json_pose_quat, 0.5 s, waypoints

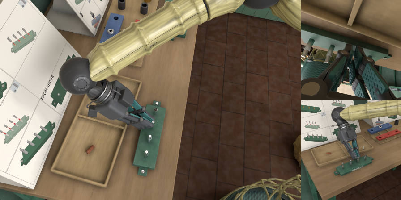R 691 97 45, -67 -24 -71, 34 -94 0, 7. Camera 555 418 755, 19 -47 -86, -86 -50 9
{"arm": {"position": [0.691, 0.097, 0.045], "rotation": [0.066, 0.910, 0.158, -0.378], "gripper": 0.007}}

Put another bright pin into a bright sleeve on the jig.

{"arm": {"rotation": [0.063, 0.911, 0.156, -0.376], "gripper": 0.030}}
